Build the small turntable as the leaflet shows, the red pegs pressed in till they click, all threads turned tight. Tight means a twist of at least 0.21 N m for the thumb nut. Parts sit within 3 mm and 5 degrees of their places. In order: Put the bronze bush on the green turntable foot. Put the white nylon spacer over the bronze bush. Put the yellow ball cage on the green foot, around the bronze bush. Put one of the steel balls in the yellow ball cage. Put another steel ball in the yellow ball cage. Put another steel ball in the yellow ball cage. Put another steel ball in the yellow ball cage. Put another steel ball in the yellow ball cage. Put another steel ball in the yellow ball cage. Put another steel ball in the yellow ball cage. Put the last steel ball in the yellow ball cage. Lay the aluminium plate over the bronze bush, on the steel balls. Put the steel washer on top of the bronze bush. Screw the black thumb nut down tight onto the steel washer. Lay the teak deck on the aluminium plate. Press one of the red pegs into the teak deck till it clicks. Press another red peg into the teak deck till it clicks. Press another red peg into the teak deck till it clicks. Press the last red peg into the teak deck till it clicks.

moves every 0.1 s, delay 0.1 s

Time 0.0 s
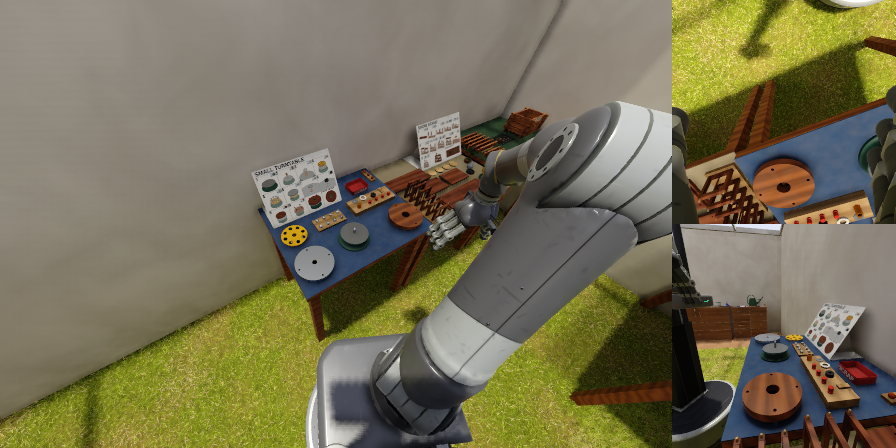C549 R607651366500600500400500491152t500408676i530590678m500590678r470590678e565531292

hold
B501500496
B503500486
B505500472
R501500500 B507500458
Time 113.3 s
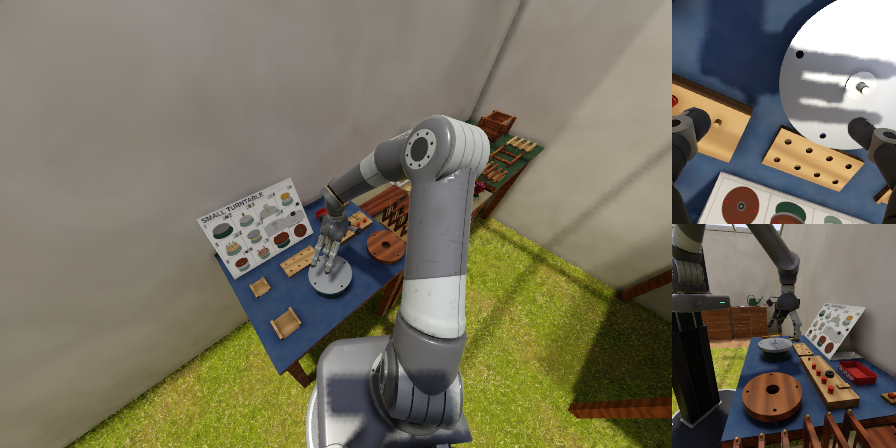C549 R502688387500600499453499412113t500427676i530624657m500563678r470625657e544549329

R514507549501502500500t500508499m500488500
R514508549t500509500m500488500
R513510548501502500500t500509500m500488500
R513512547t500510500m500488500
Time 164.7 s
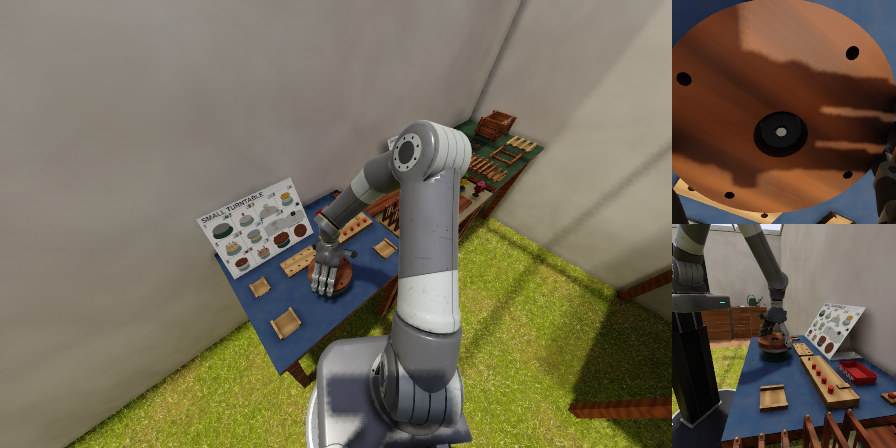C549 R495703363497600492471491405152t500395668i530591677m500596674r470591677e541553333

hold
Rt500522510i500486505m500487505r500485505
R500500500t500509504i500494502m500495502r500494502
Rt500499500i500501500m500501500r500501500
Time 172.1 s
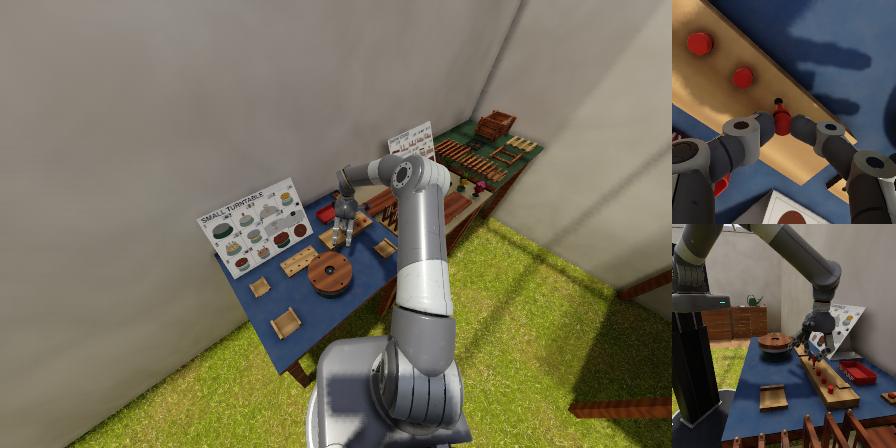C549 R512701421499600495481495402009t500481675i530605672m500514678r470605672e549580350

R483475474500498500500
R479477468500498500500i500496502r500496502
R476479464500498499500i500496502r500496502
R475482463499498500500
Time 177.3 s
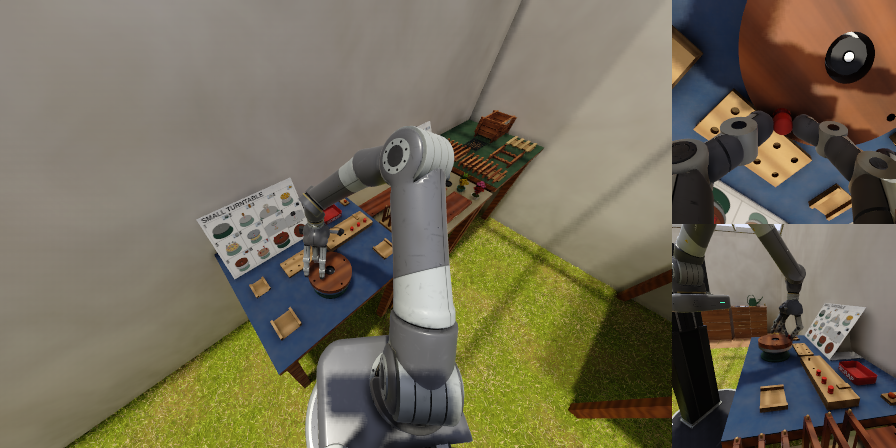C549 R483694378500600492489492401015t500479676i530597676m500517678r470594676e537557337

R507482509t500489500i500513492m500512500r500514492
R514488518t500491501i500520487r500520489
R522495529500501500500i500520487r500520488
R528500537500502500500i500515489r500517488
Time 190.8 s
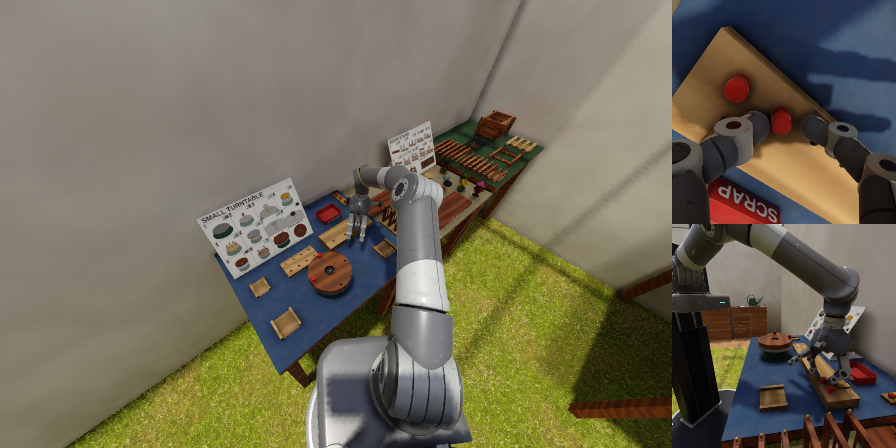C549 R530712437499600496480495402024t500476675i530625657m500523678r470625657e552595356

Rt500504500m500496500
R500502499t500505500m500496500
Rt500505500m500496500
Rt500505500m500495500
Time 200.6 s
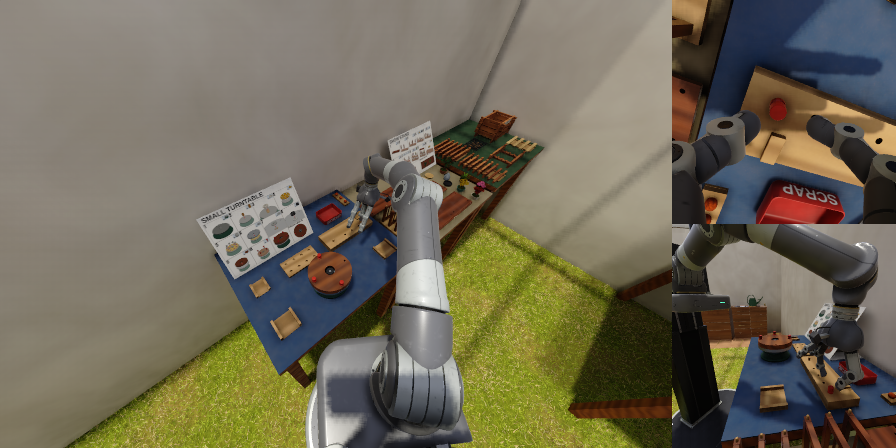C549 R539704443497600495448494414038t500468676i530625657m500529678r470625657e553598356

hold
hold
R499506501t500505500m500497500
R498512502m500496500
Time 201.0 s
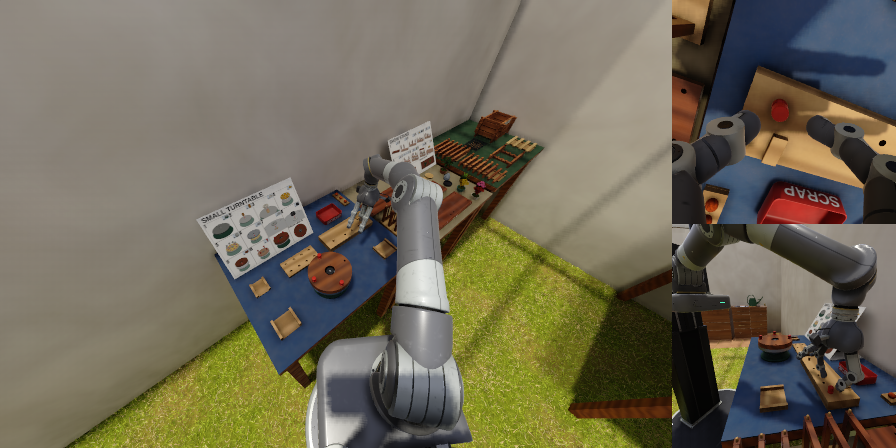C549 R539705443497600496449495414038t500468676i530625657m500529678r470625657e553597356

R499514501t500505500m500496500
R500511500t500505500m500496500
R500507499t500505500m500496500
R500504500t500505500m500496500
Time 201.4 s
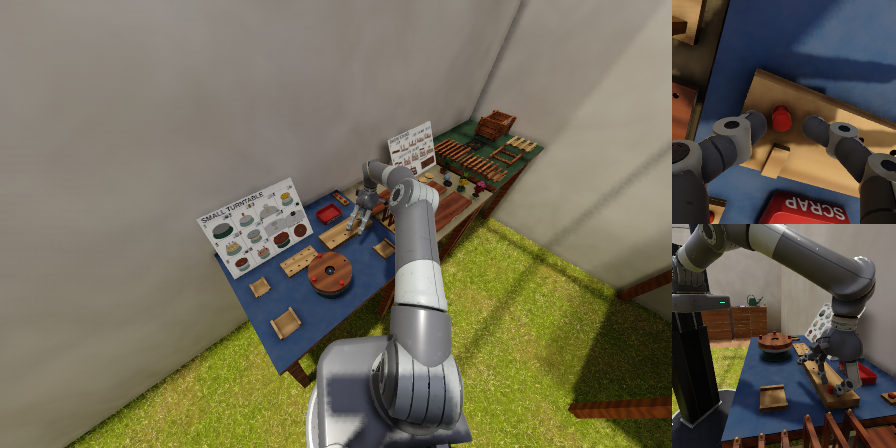C549 R539710444497600495449495414027t500474676i530625657m500524678r470625657e552601357

Rt500505500m500496500
Rt500505500m500496500
Rt500505500m500496500
R500500500t500505500m500496500
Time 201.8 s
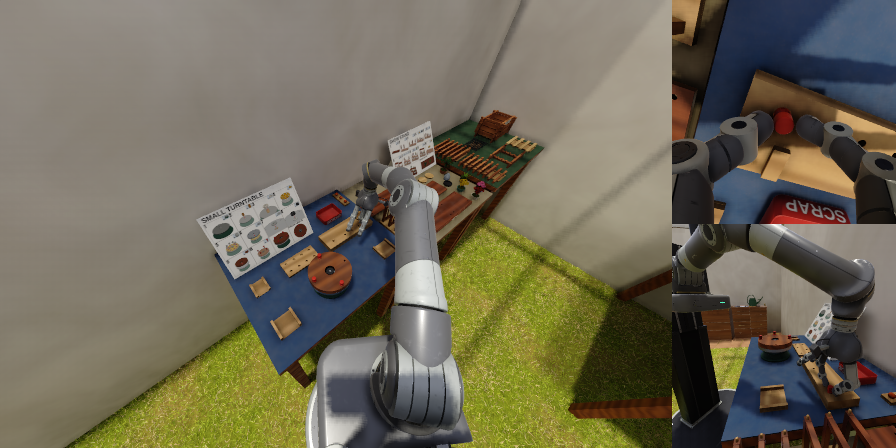C549 R539711444497600496449495414017t500480676i530625657m500520678r470625657e552602357

Rt500501500m500496500
Rt500505498i500499501m500493498r500499501
Rt500516493i500495504m500477490r500494505
R500499500t500526487i500493506m500464480r500493506
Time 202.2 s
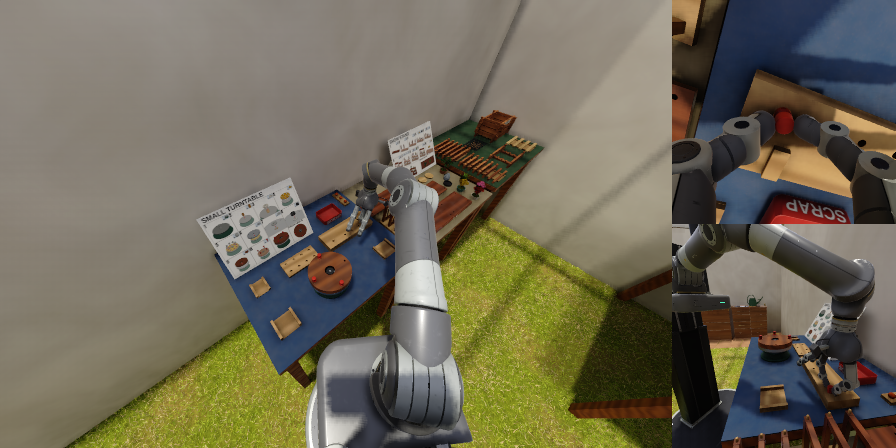C549 R539711444497600496449495414013t500481676i530625657m500517678r470624657e552602357

R500493500t500528485i500493506m500460476r500492506
R500485500t500528486i500492506r500492506
R500475499i500492506m500460477r500492506
R498469495i500492506r500492505
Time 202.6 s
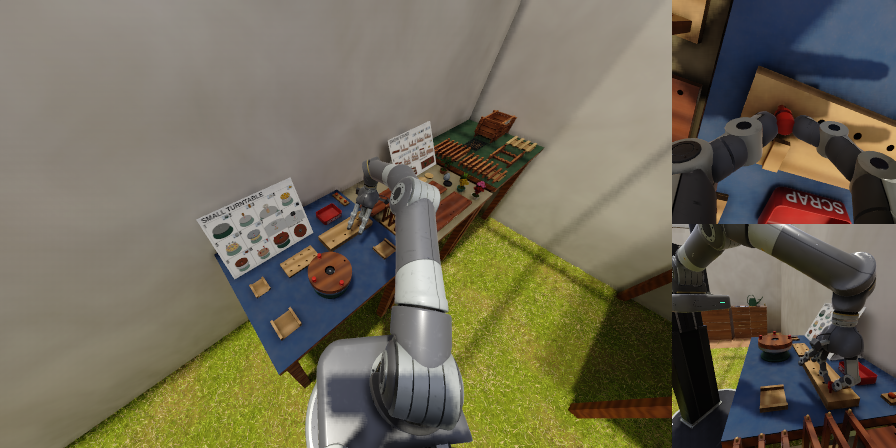C549 R539706444498600496449495414010t500483675i530615665m500516677r470614665e552599357

R493465484500497500500i500492505r500492505
R489465472499494500500i500492505r500492505
R485469462499493500500i500493504r500492505
R482476457499492500500i500493504r500492505
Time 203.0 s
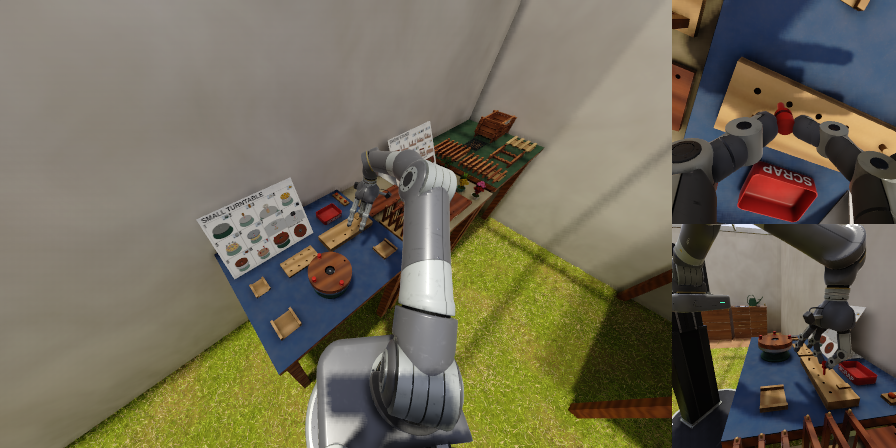C549 R535691435498600496454496412009t500483675i530606671m500516677r470605671e554583351

R481481454499491500500i500494503r500493504e507459475
R481484453499491501500
R481487452499491501500i500496502r500498501
R480490451499491500500
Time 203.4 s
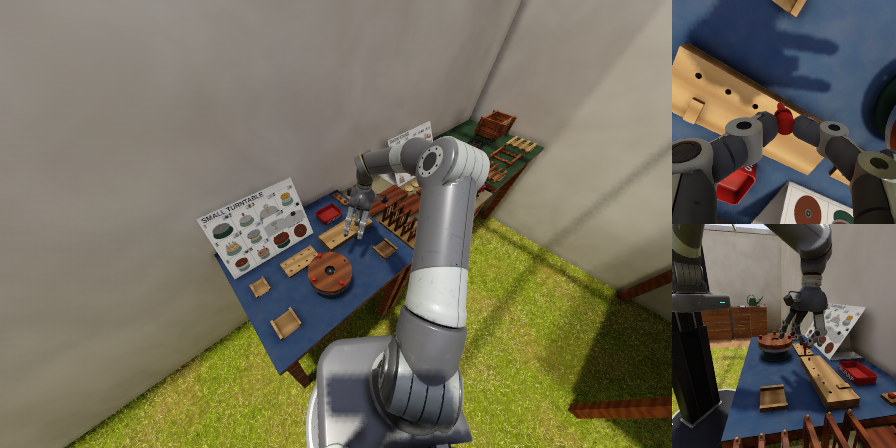C549 R527683415498600496466496406009t500483675i530599674m500516677r470597676e557564340

R479493451499492500500i500496501r500499500
R480495451499492500500
R481498451498491500500
R480502453498491500500r500498500
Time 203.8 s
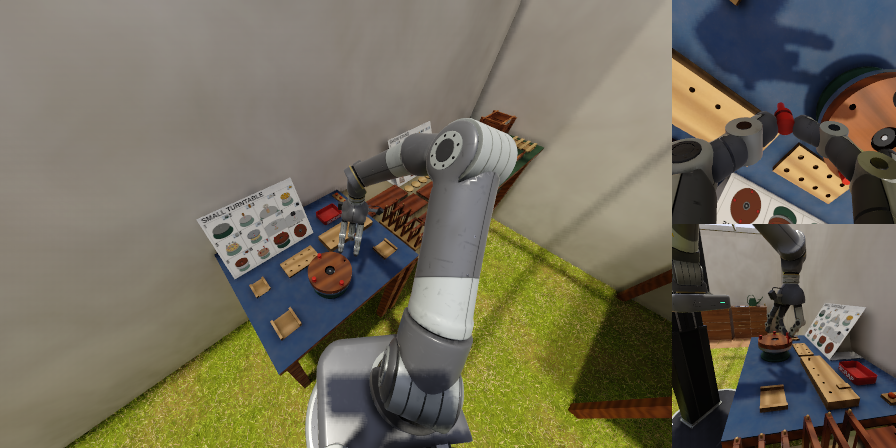C549 R518681393499600496478496402009t500483675i530595676m500516677r470596676e555551329

R483506459499493500500
R486510466499494501500
R491513478
R496514489499499500500
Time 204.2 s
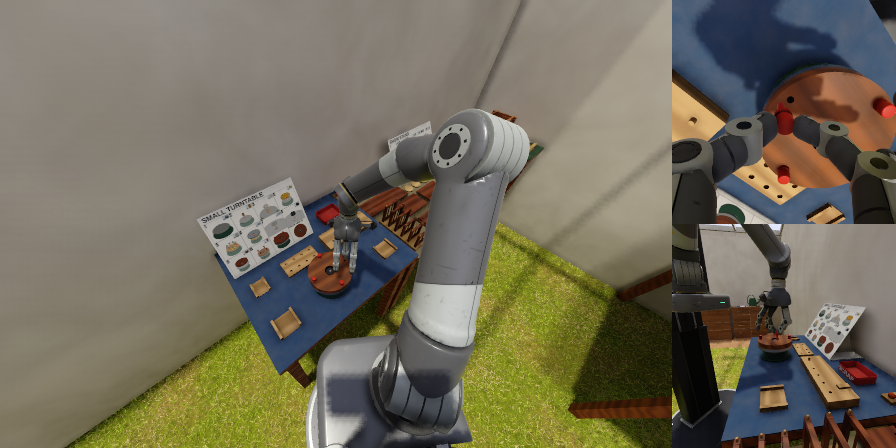C549 R511684376499600495489495401009t500484675i530595676m500516677r470594676e552545323

R498509496
hold
R501500500
hold
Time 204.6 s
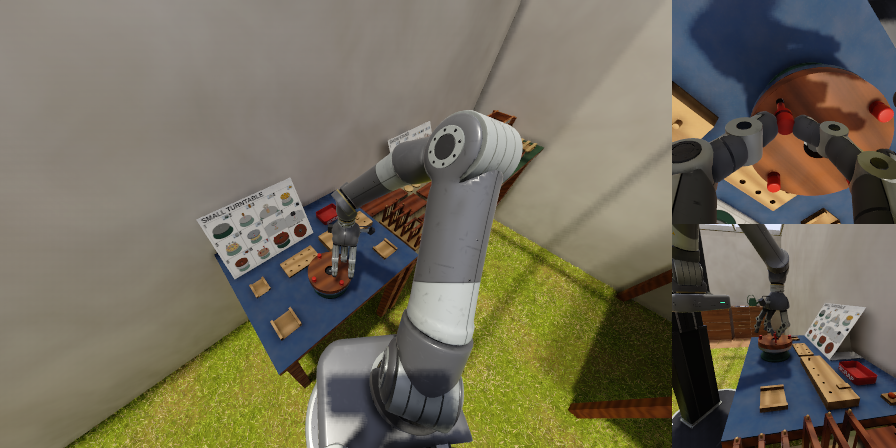C549 R510687374500600495489495401009t500484675i530595676m500516677r470594676e551546324

hold
hold
R499500500499500500500
R499500501497500500500
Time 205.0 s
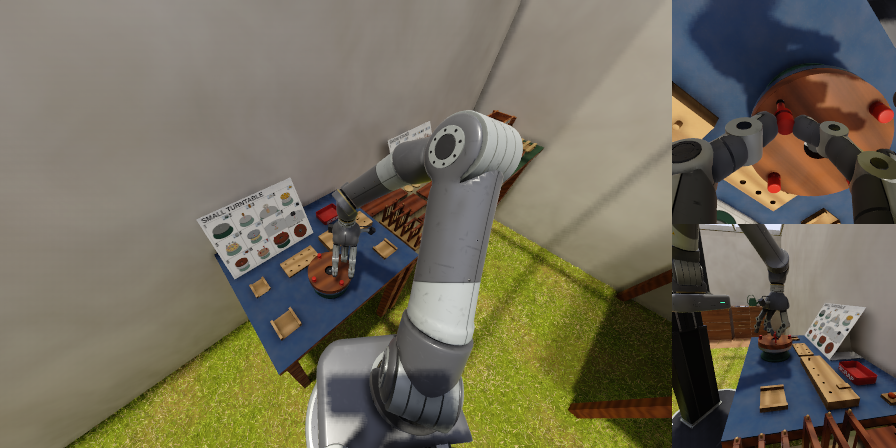C549 R511687375499600494489494401009t500484675i530595676m500516677r470594676e552546325

R499500502496500501500
R500501502496500501500
R501503501497500500500
R500505501
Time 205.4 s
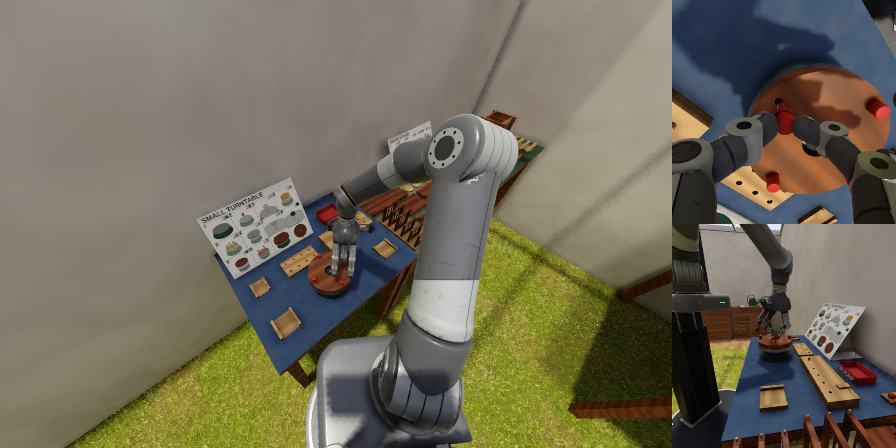C549 R510688375498599489489489401009t500484675i530595676m500516677r470594676e553548327

R500506500
R500505500
R500503500
hold
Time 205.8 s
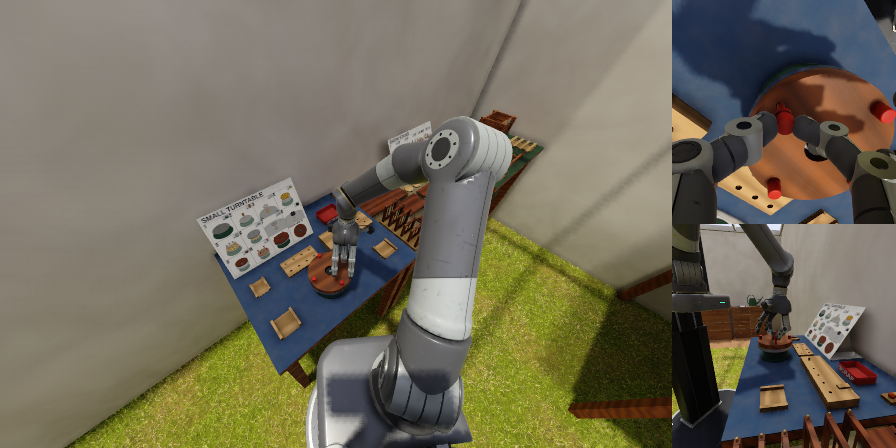C549 R510690375499599488489488401009t500484675i530595676m500516677r470594676e553550329

hold
hold
R500503500
R500506500
R500508500
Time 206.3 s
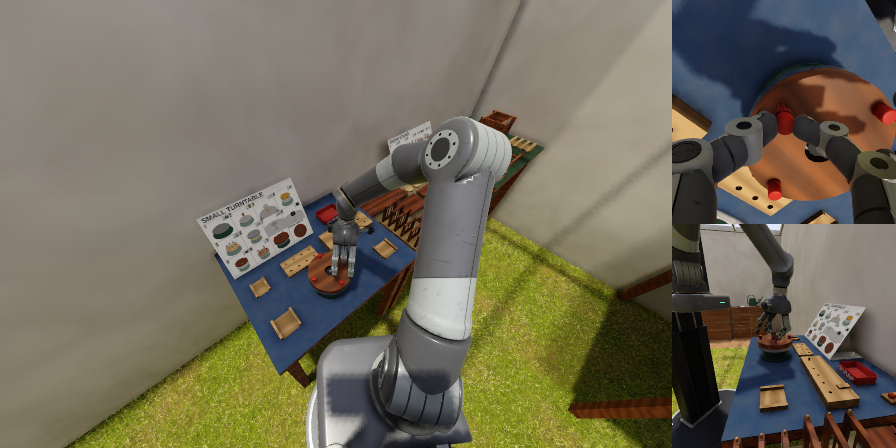C549 R510690375499599488489488401009t500484675i530595676m500516677r470594676e553550329

R500510500
R500511499
R500511499
R500511499
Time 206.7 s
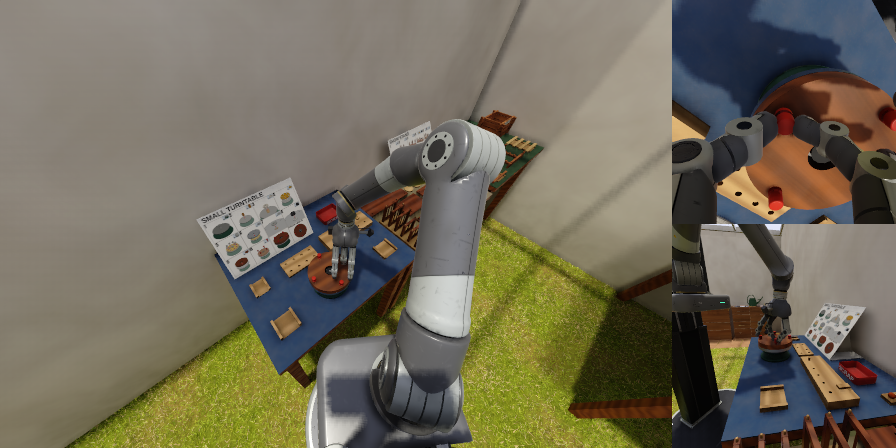C549 R510694375499599489489488401009t500484675i530595676m500517677r470594676e552552331

R500511500
R500509500
hold
R500508498
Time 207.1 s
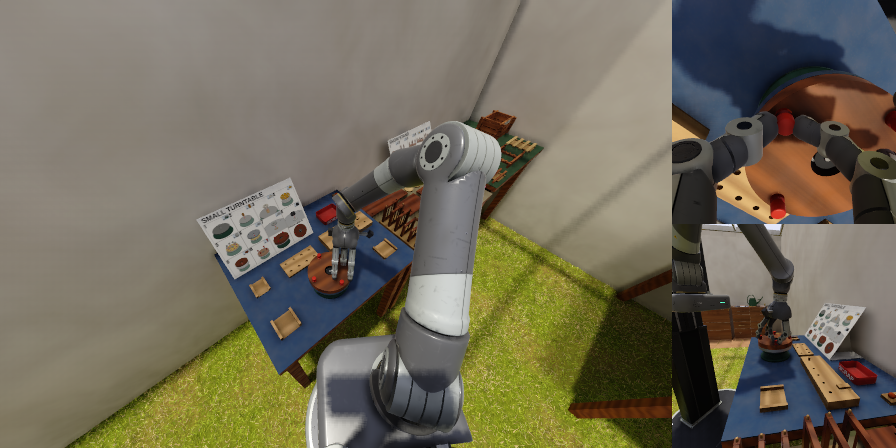C549 R510696376499599489489489401009t500484675i530595676m500517677r470594676e552553332

hold
hold
R500503498
R500499498
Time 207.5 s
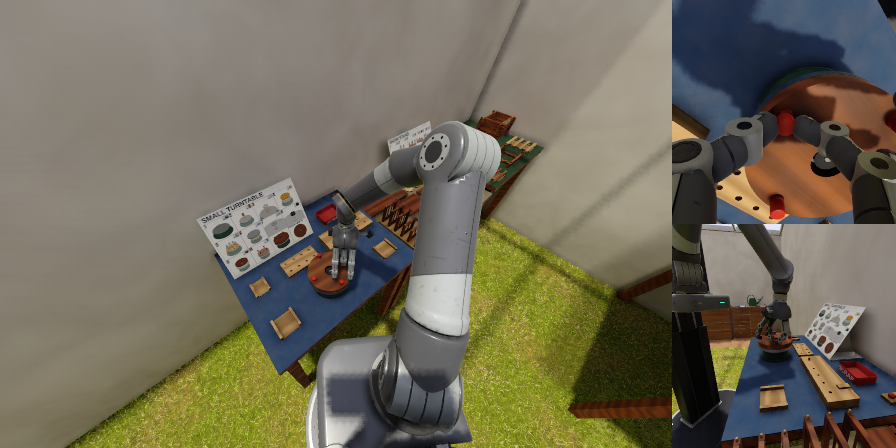C549 R510696376499599489489489401009t500484675i530595676m500517677r470594676e552553332

R500498499
R500497500
R500497500
hold
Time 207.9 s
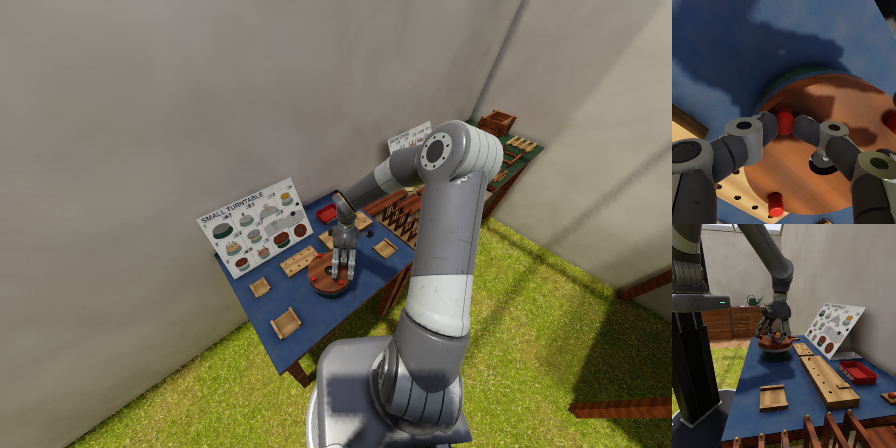C549 R510695375499599488489488401009t500483675i530595676m500516677r470594676e552553331

R500498500
hold
hold
R500500500t500521490m500469484
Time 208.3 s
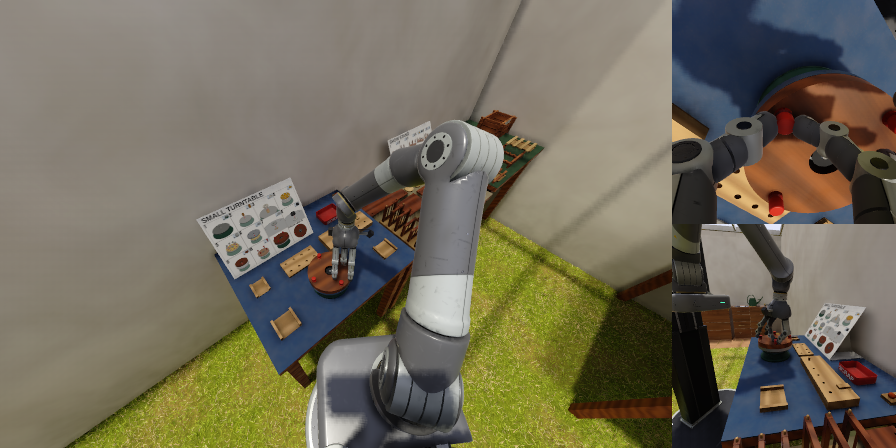C549 R510695375499599489489488401009t500484675i530595676m500516677r470594676e552553331

R500502500t500507497m500489496
Rt500499500m500501500
R500499499t500498500m500502500
R500493499t500497500m500503500
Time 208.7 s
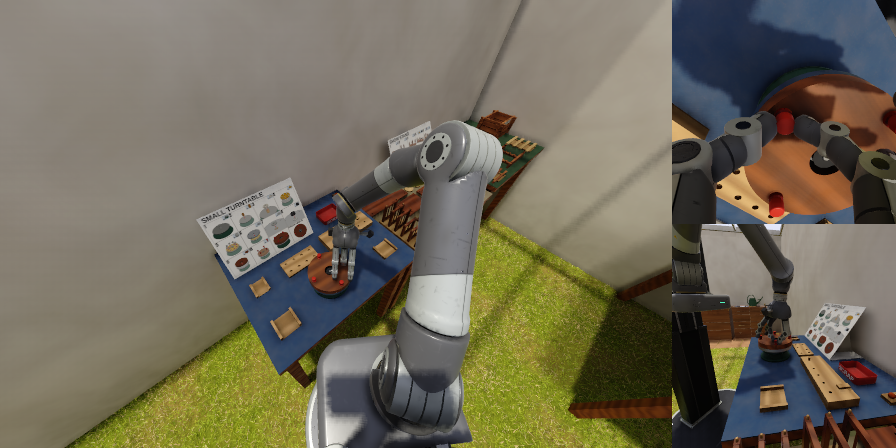C549 R510695375499599489489488401012t500482675i530595676m500518677r470594676e552553332

R500486500t500496500m500503500
R500479499t500488500i500513493m500511500r500514493
R499476498500501500500i500520489m500509500r500517491
R498477496501507500500r500521488
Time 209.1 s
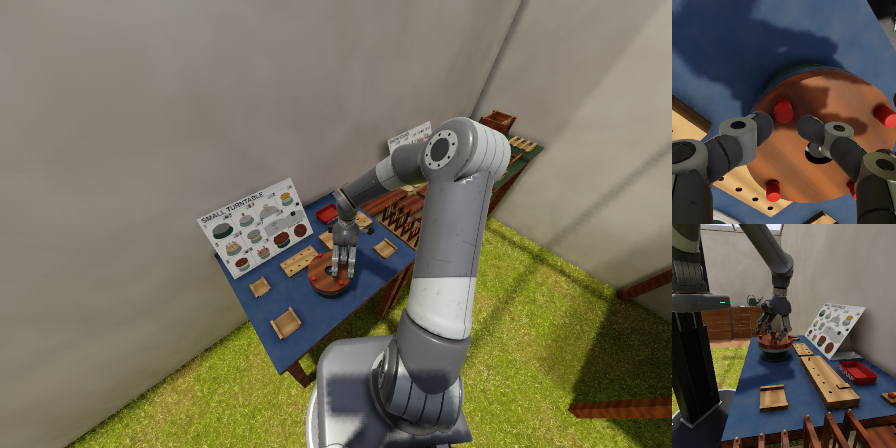C549 R510689375499599489489489401022t500477675i530597675m500523678r470597675e553550328

R498481493502514500500i500517489r500515490
R496483491502517499500i500511492r500512491
R495483489502517499500i500508493r500508493
R494484488502516499500i500503497r500506495
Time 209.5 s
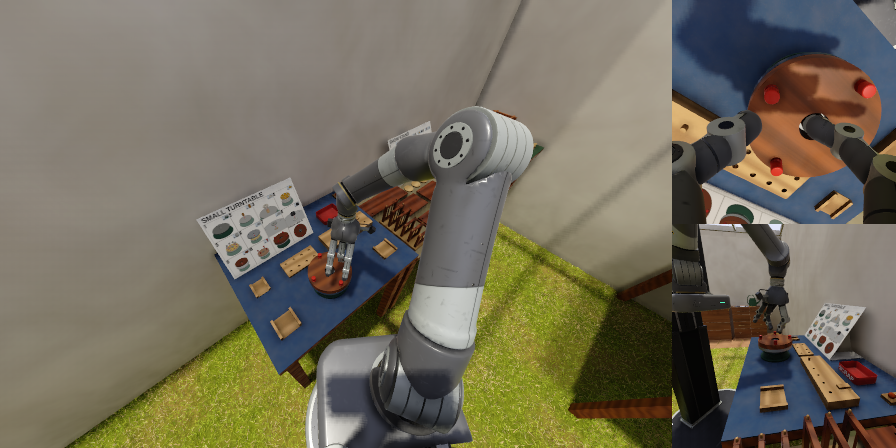C549 R509680372498600492471491405037t500469675i530621660m500529678r470619662e551542320

R495485487501516499500i500504496
R494486486501516500500i500503497
R494486486502517500500
R494487486502517499500i500503497
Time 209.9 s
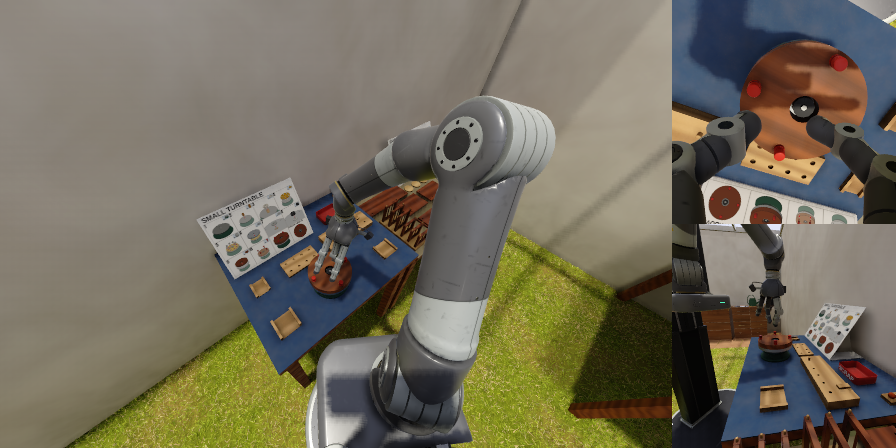C549 R506673367497600495448495415037t500469675i530620661m500529678r470625657e547536310

R493487485501516498500i500503497
R493488485501516498500i500503497
R493490484501516499500i500503497
R493495485501512499500i500507494
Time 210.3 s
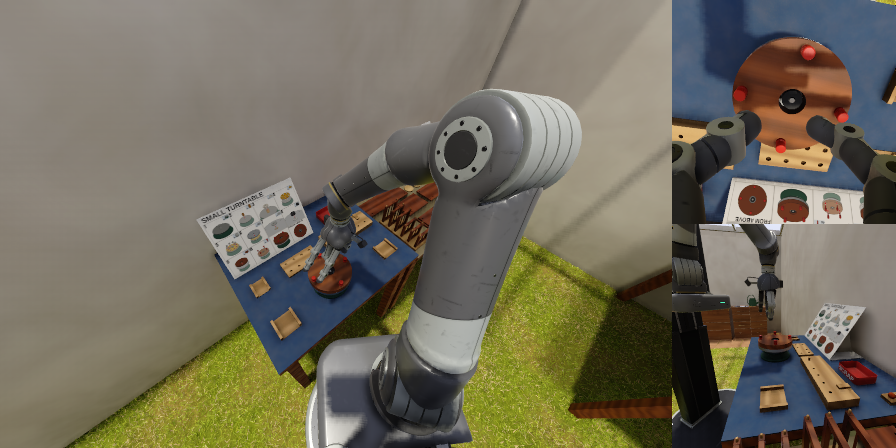C549 R504668360499600499428498431037t500469675i530618663m500529678r470625657e542530300

R494499487500508499500
R497501493500504499500
R499500498500501500500
hold
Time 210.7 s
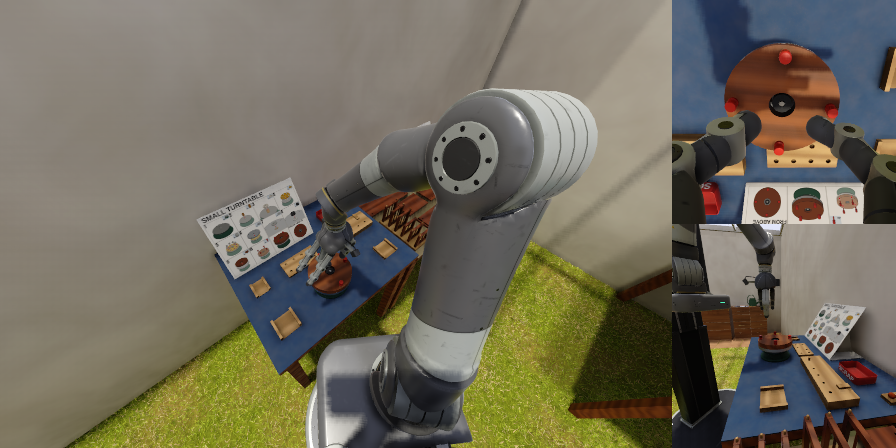C549 R501667355500600501419501441037t500469675i530624658m500529678r470625657e539528295

R501500500
hold
hold
hold
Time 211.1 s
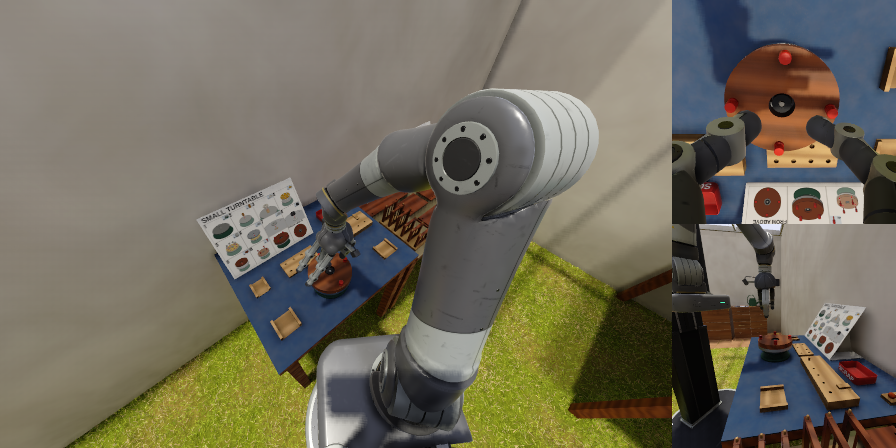C549 R501666355500600500419500441037t500469675i530625657m500529678r470625657e539528295

hold
hold
hold
hold
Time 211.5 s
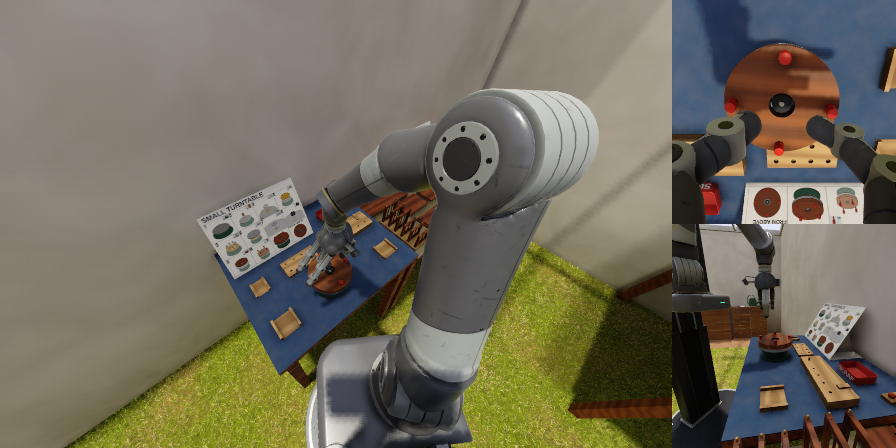C549 R501666355500600500419500441037t500469675i530625657m500529678r470625657e539528295

hold
hold
hold
hold
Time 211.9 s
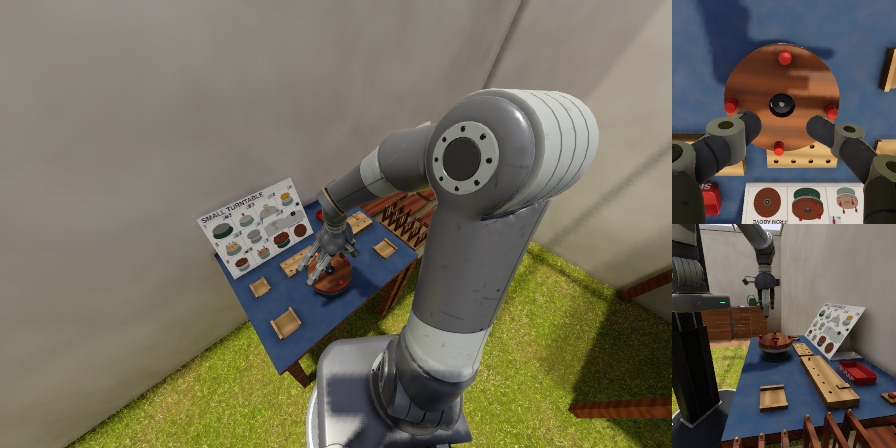C549 R501666355500600500419500441037t500469675i530625657m500529678r470625657e539528295

done
